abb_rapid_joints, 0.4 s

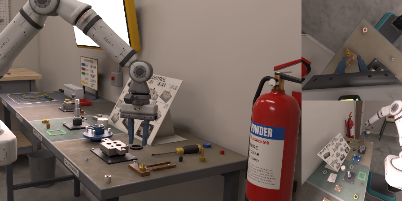R joints 41 37 94 -6 50 -80, 481 -387 115, -6 -5 -100, -68 74 0, 34. Torso joints 543. Camera -104 -1396 465, 52 83 -18, 85 -52 3
MoveAbsJ [40.9,36.7,94.2,-5.7,49.8,-79.6], vmax, fine, tool0;
g_MoveTo 34.3;
Set_torso [543.2];

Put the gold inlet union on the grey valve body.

MoveAbsJ [41.2,41.6,91.5,0.2,46.9,-100.3], vmax, fine, tool0;
